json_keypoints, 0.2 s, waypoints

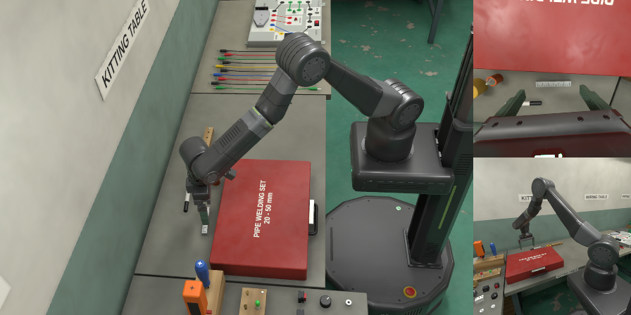R 611 282 90, 2 -2 -100, -13 99 -2, 110. Base. Camera 313 1118 1191, 15 -68 -72, -99 -12 -9
{"arm": {"points": [608.7, 283.6, 209.5, 619.7, 217.2, 90.8, 602.6, 346.0, 88.3]}, "base": [0.0, 0.0, 0.000]}

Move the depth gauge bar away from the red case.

{"arm": {"points": [623.1, 282.9, 190.8, 629.0, 217.6, 71.1, 618.3, 347.1, 70.5]}, "base": [-0.1, 0.1, 0.000]}
